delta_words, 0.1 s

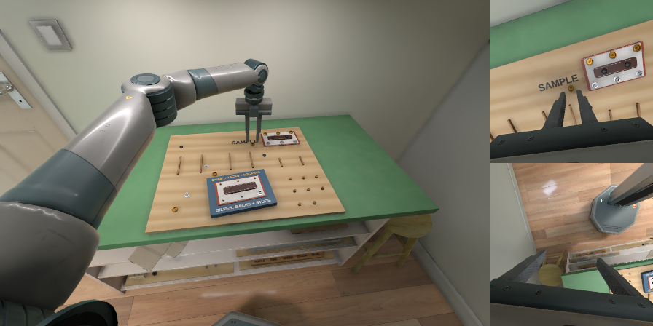R 542 226 98, 0 100 0, -98 0 22, 128. L 31 487 645, 0 100 -2, 100 0 -2, 28. Base. Head 12 44. Camera 544, 0 70 71, 100 0 0

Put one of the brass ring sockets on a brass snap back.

R right 0 L down 10 away 9 tipaway 1 cw 1 B500500500
